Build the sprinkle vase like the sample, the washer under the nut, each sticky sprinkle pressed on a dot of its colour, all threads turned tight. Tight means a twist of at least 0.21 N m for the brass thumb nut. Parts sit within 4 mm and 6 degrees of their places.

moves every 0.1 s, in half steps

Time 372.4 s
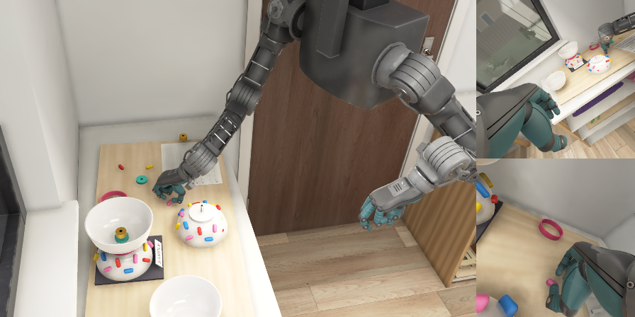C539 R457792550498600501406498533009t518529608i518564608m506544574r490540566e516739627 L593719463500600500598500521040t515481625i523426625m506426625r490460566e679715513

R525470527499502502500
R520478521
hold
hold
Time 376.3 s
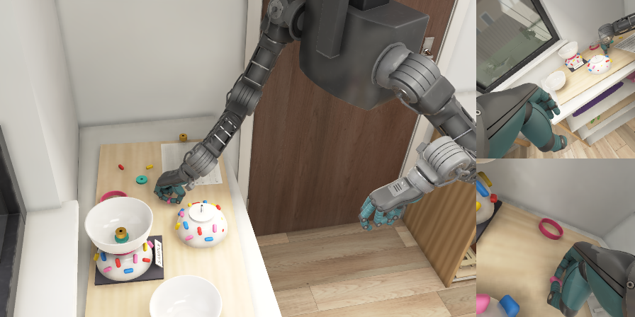C539 R456793550498600500406498534001t518535606i519557608m506544569r490540561e516739626 L593719463500600500598500521040t515481625i523426625m506426625r490460566e679715513

Rt500505498i501494497m500500497
Rt500504499i501496498m500500497r500501497
R503496499t500502499i500497498m500500497
R507478497503496502500m500501499r500502499
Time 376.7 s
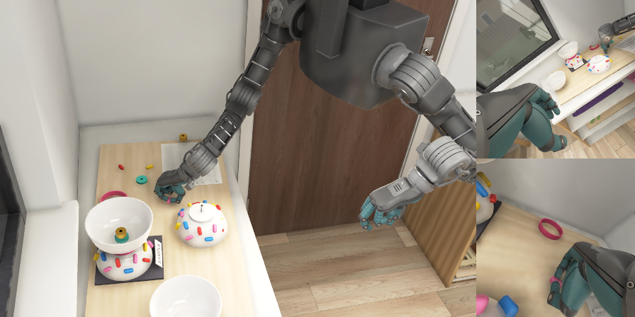C539 R456792550498600501406498534001t518534606i519556608m506544565r490541558e516739627 L593719463500600500598500521040t515481625i523426625m506426625r490460566e679715513

R515458496505490506500t500501499i500498499m500500502r500500501
R527452492511476512500m500500503r500500503
R541458490519462518500t500501500m500500504r500499503e490498525
R551466486521458522500r500499503e489498526
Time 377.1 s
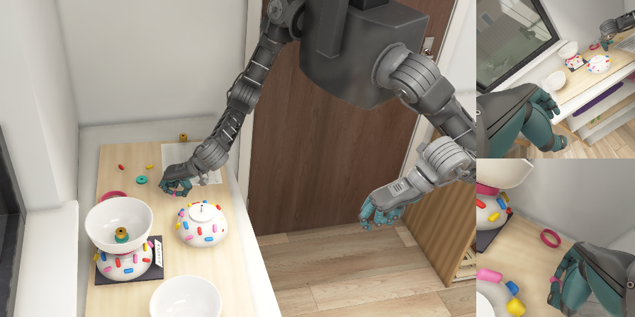C539 R461784549490599506403489521001t518534606i518557608m506544567r490542560e515739630 L593719463500600500598500521040t515481625i523426625m506426625r490460566e679715513

R555474484520458524500m500500502
R556484485520456521500i500499499m500500502r500500502
R556488485520456521500t500501499
R556492485520458524500
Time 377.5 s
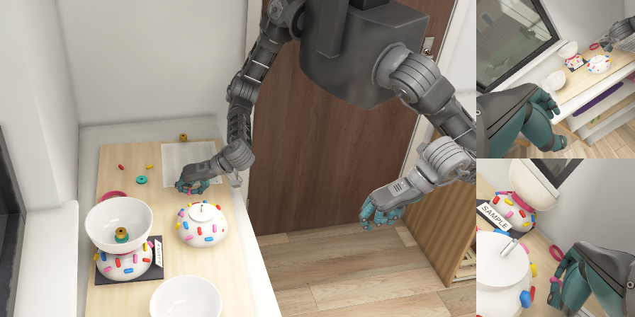C539 R473779546468593516406470481001t517534607i518557608m507544570r490541562e514739635 L593719463500600500598500521040t515481625i523426625m506426625r490460566e679715513

R559494485520458524500t500502499i500498499
R559496485521458522500t500503499i500497499m500500499r500500499
R558498486521458522500m500500498r500500498e485494511
R556500485520456521500i501496498m500500497r500500497
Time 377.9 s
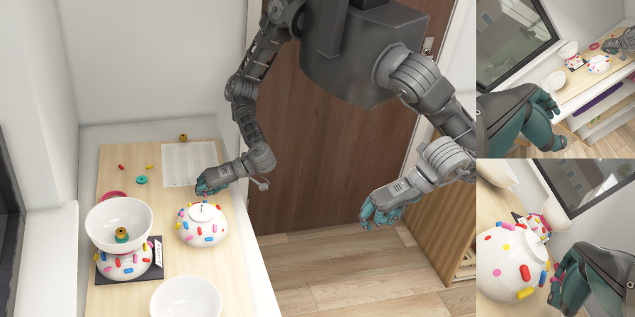C539 R485777543446583516424461448001t517534606i518557608m507544569r490541562e512739638 L593719463500600500598500521040t515481625i523426625m506426625r490460566e679715513

R553502486520456521500r500501498
R555504487520458521500
R553504486521458522500t500502499i500497499
R551506486520456524500i500498499m500500501r500500501
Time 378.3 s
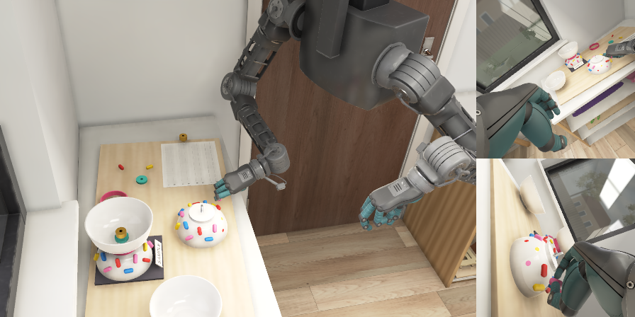C539 R497777539430571508452461421001t517534607i519556608m507544567r490542560e509738640 L593719463500600500598500521040t515481625i523426625m506426625r490460566e679715513

R548508487519456522500t500501499m500500502r500499502
R545508487520458521500i500499499e477488501
R541508487521458522500m500500502r500499502e474484499
R535510485521456522500i500499500m500500502e476484500
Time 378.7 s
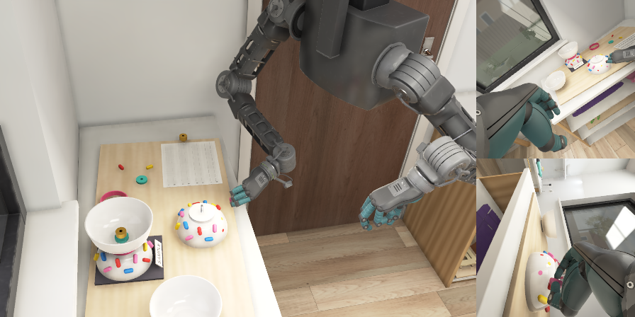C539 R506779536418557493487469406001t517534606i519556608m507544569r490541562e505735640 L593719463500600500598500521040t515481625i523426625m506426625r490460566e679715513

R529514486520456521500m500500502r500500502e473484501
R517516485520458521500e467480499
R507516483520460521500
R491516484514472515500
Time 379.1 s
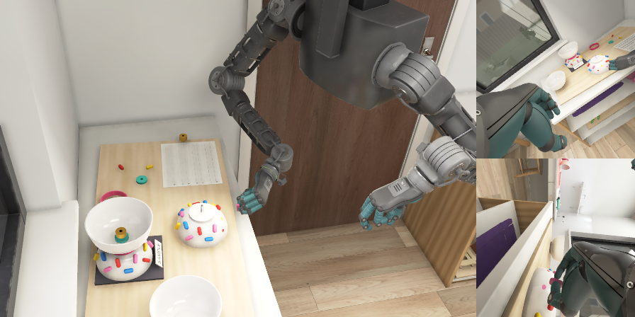C539 R510781532415546474522485404001t517534606i518556608m507543571r490541564e499731640 L593719463500600500598500521040t515481625i523426625m506426625r490460566e679715513

R484514489507484507500m500500501
R487508494
hold
Rr500500501
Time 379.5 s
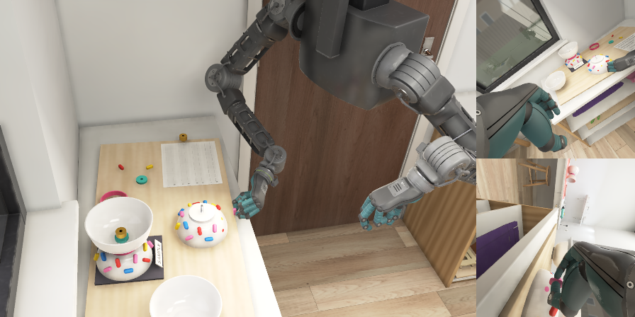C539 R508783530416544469529489405000t517534606i518556608m507543572r490541564e496729640 L593719463500600500598500521040t515481625i523426625m506426625r490460566e679715513

hold
R500500500499500497500m500500501
R498500499503498485500
R497500498507496476500
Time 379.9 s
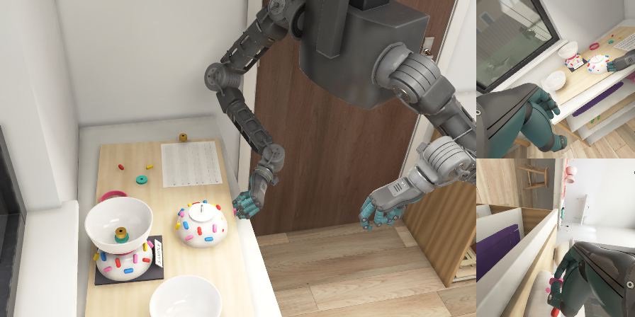C539 R508784530419551469529488405000t517534606i518556608m507543572r490541565e496729640 L593719463500600500598500521040t515481625i523426625m506426625r490460566e679715513

R494498498509496470500
R496500499508496467500
R496500499507496468500
R497500498506496470500e475476505
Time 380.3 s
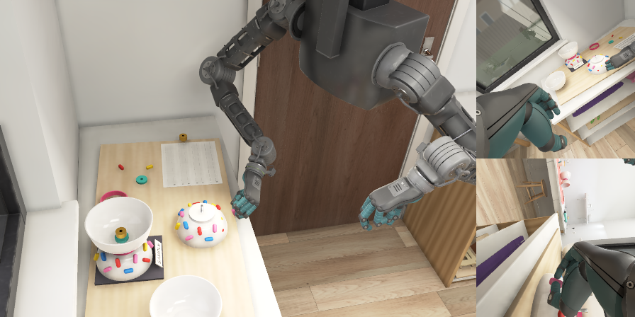C539 R507784530434569471529487405000t517534606i518556608m507543573r490541565e491725643 L593719463500600500598500521040t515481625i523426625m506426625r490460566e679715513

R498500499504498481500
hold
hold
hold
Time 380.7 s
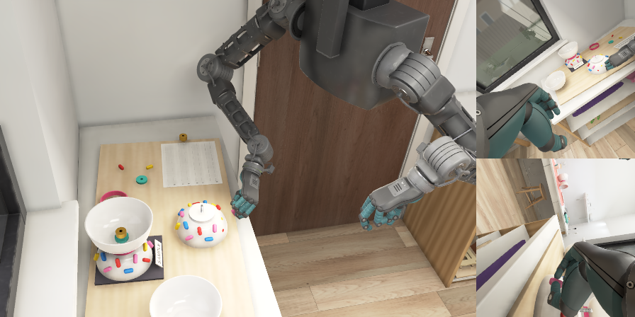C539 R507785530439574471528487405000t517534606i518556608m507543573r490541565e489723643 L593719463500600500598500521040t515481625i523426625m506426625r490460566e679715513

R488504496502502501500
R478510492503502502500
R478512490502502504500
R481510492
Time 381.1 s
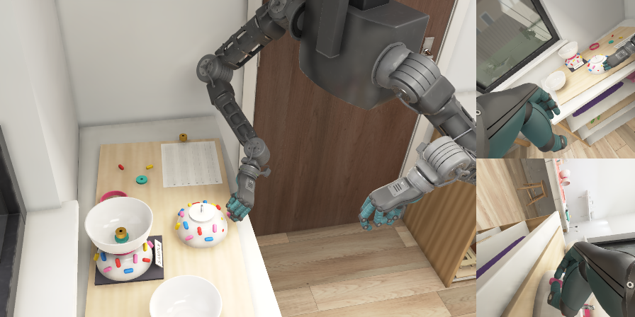C539 R504786529437573473527488404000t517534606i518556608m507543573r490541565e489723642 L593719463500600500598500521040t515481625i523426625m506426625r490460566e679715513

R485508494
R485506497
R491504496
R494504498
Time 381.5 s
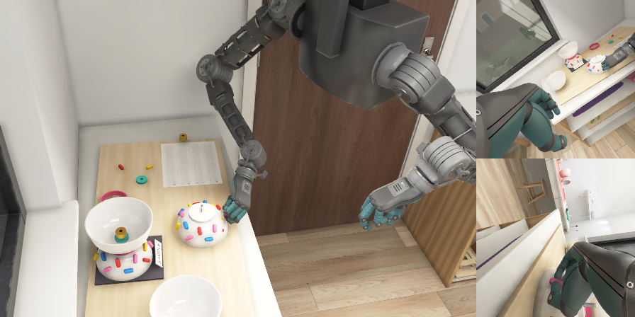C539 R501788528437573473527489404000t517534606i518556608m507543573r490541565e489723641 L593719463500600500598500521040t515481625i523426625m506426625r490460566e679715513

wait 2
R498502499
R500500500i500499500
R502500501t500499500i500501500
R506498502t500496500i500503500
R512494504t500494501i499506500
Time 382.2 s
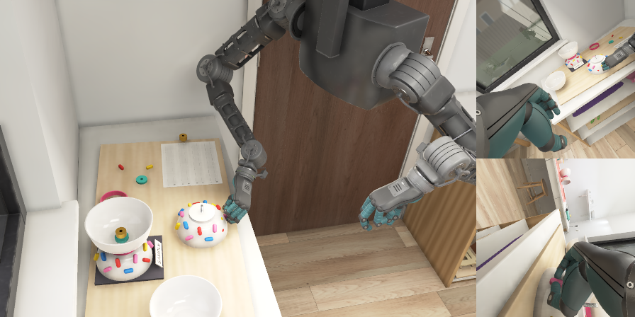C539 R501788528437573473527489404002t517533606i518558608m507543573r490541565e489723641 L593719463500600500598500521040t515481625i523426625m506426625r490460566e679715513

R523492506i499508500m500500501r500500501
R538484512
R550480515t500499500e506506502
R535486512i500501499
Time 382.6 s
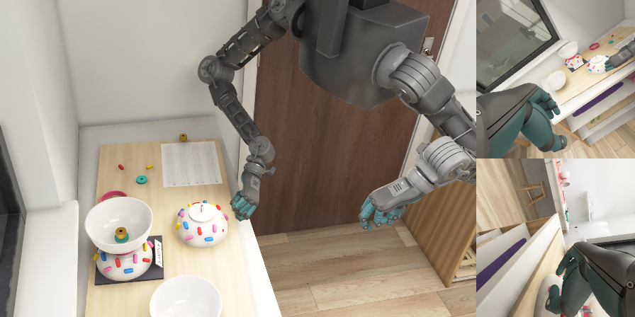C539 R508785530437573473527488404011t517528607i518565608m507543573r490541565e490724642 L593719463500600500598500521040t515481625i523426625m506426625r490460566e679715513

Rm499500501
hold
hold
hold
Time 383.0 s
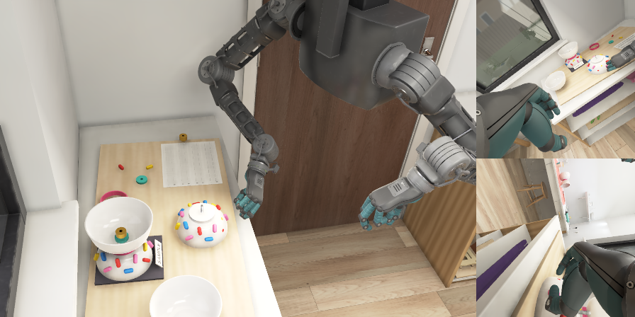C539 R510784531437573473527489404011t517528607i518566607m506543574r490541566e490724642 L593719463500600500598500521040t515481625i523426625m506426625r490460566e679715513

Rr500499501e521518515
Re543534529
R502500501e554538535
R500498500e558536532
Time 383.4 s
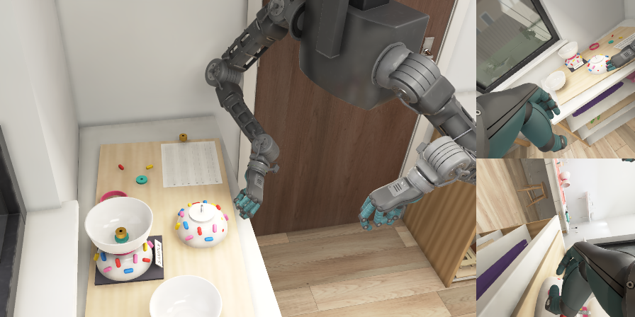C539 R511784531437573473527489404011t517528607i518566607m506543574r490540566e498730647 L593719463500600500598500521040t515481625i523426625m506426625r490460566e679715513

R497500501e560534529
Re562534526
R500500500500502500500e565532523
R498500499e570528519
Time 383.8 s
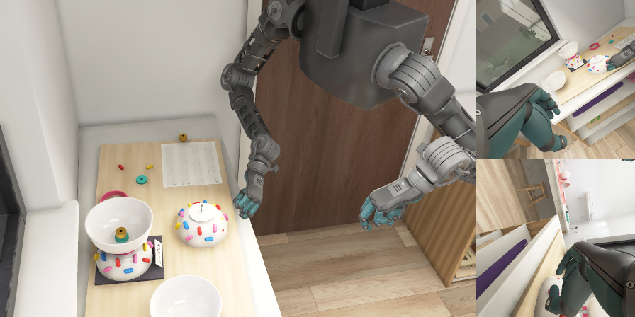C539 R511784531437573474527489404011t517528607i518566607m506543574r490540567e511737653 L593719463500600500598500521040t515481625i523426625m506426625r490460566e679715513

R498498499e571524517
R499500502e572522515
R499500502e575520511
R499500502e576518506
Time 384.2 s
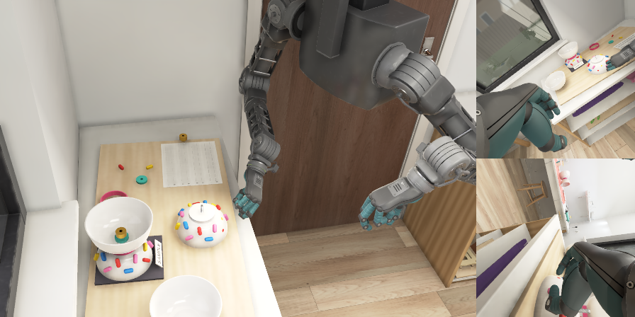C539 R511784531437573474527489404011t517528607i518566607m506543574r490540567e527742656 L593719463500600500598500521040t515481625i523426625m506426625r490460566e679715513

Re555510504
hold
R498500499
hold
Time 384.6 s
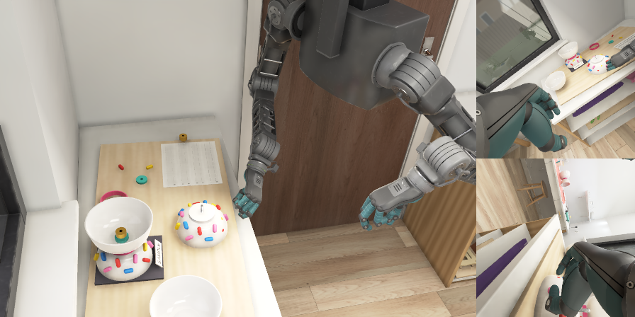C539 R510784531437573474527488404011t517528607i518566607m506543574r490540567e534743656 L593719463500600500598500521040t515481625i523426625m506426625r490460566e679715513

hold
R510490514505504496500
R512480528510508490500
R490478539518516478500
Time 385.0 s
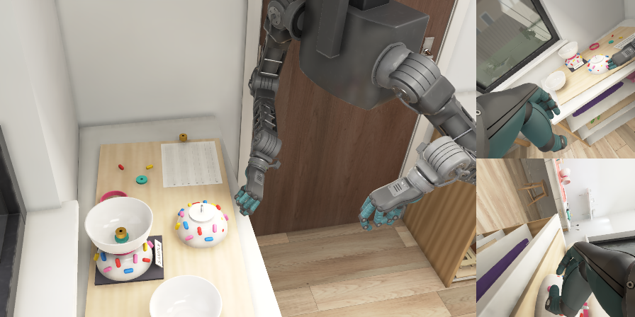C539 R512782534439576478523491403011t517528607i518566607m506543574r490540567e534743657 L593719463500600500598500521040t515481625i523426625m506426625r490460566e679715513

R460478548526526469500
R431480554529530464500
R412484561526532462500
R397486565522532464500
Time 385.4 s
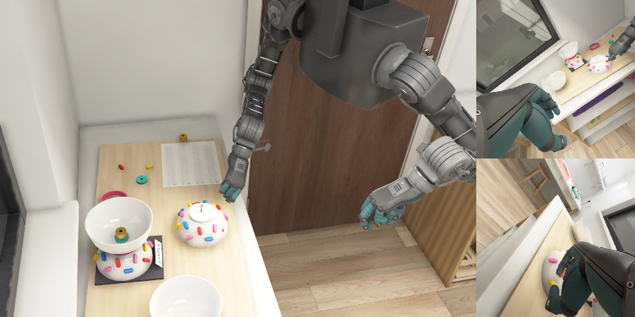C539 R499778546459591505502507400011t517528607i518566607m506543574r490540567e527742657 L593719463500600500598500521040t515481625i523426625m506426625r490460566e679715513

R387488565520534468500
R380492565516532470500
R380496565511532474500
R380498565506532480500e464488499
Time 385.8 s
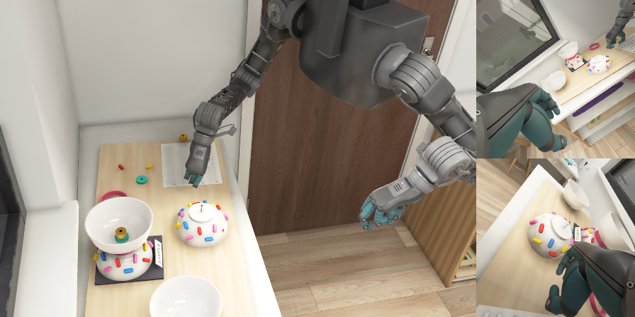C539 R478777559481596522483519403011t517528607i518566607m506543574r490540567e517739656 L593719463500600500598500521040t515481625i523426625m506426625r490460566e679715513

R381500564504530483500e467488499
R381500564500530486500
R380502565495532489500
R380504565492532494500
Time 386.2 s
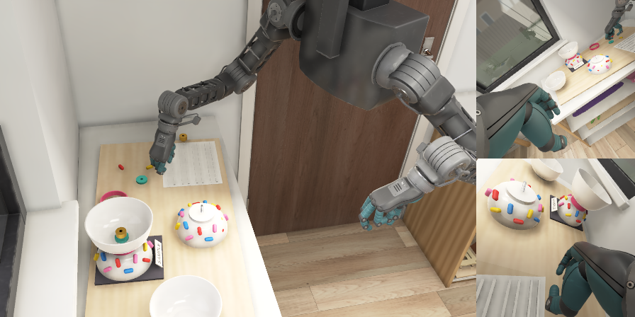C539 R449777576501597525461523411011t517528607i518566607m506543574r490540567e510735657 L593719463499600500598500521040t515481625i523426625m506426625r490460566e679715513

R381508566489530498500
R381512564486532503500
R383518565481534506500
R389530562477536513500
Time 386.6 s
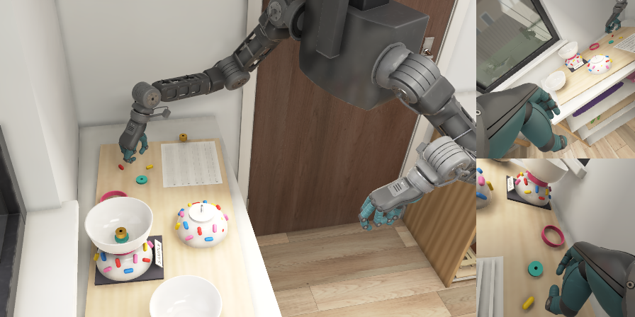C539 R423779589506599513440514421011t517528607i518566607m506543574r490540567e505732657 L593719463500600500598500521040t515481625i523426625m506426625r490460566e679715513

R401540558474536516500
R437542539481526514500
R471534517492512509500
R492522502
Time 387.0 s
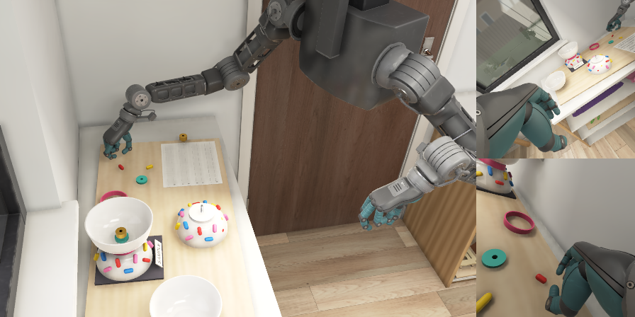C539 R408787598499600499426499433011t517528607i518566607m506543574r490540567e505733656 L593719463500600500598500521040t515481625i523426625m506426625r490460566e679715513

R498508499
R500500500499500502500
hold
hold
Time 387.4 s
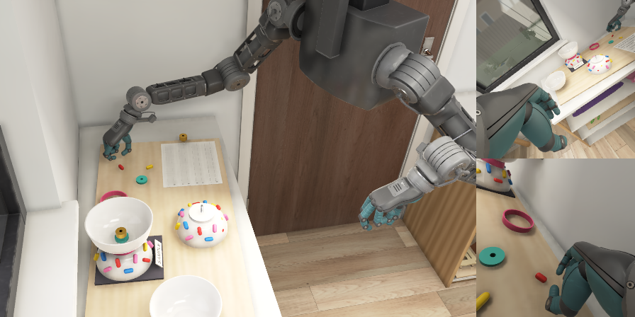C539 R408788598498600498426497433011t517528607i518566607m506543574r490540567e505733656 L593719463500600500598500521040t515481625i523426625m506426625r490460566e679715513

hold
hold
R506514485
R510526471501502498500
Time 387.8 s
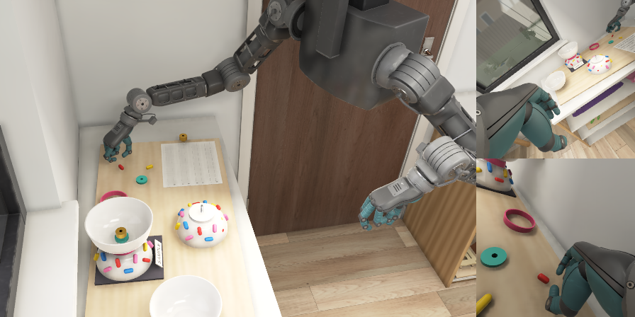C539 R409790596498600498426498433011t517528607i518566607m506543574r490540567e506733656 L593719463500600500598500521040t515481625i523426625m506426625r490460566e679715513

R510532471
R505530482
R502522494
R499514497
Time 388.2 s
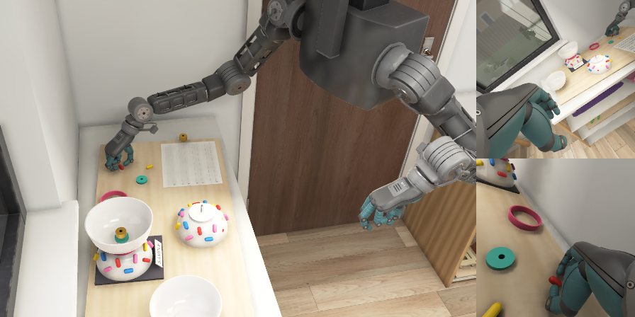C539 R410796592499600499425498434011t517528607i518566607m506543574r490540567e506734652 L593719463500600500598500521040t515481625i523426625m506426625r490460566e679715513

R500508500
R500504500
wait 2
Rt500505500i500495500
R501502498
